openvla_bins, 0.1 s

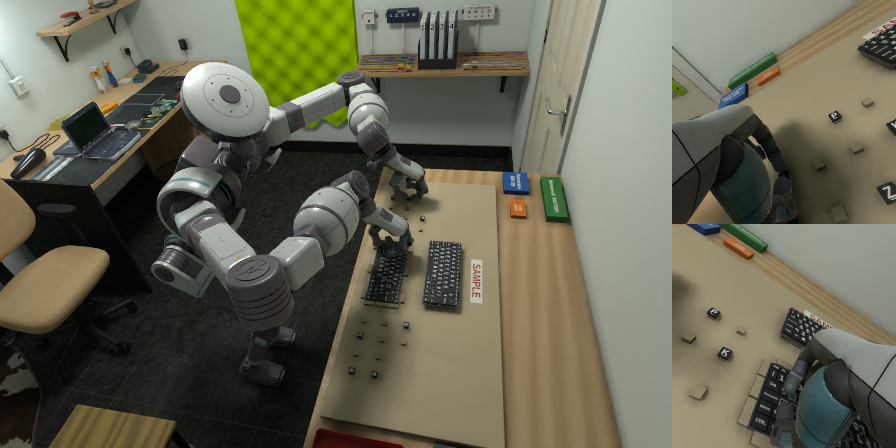R 165 76 1332, 5 74 67, 94 18 -27, 5, tips 24 40 134, 27 76 135, 9 54 92. L 253 -90 1509, 11 76 64, -98 -1 18, 0, tips 24 -43 133, 28 -72 136, 9 -54 80. Camera 964, -11 -75 -65

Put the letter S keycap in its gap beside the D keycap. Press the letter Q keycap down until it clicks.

129 130 129 128 128 128 11 128 128 128 128 128 128 128 128 128 128 128 128 128 128 128 0 128 128 128 128 128 128 128 128 128
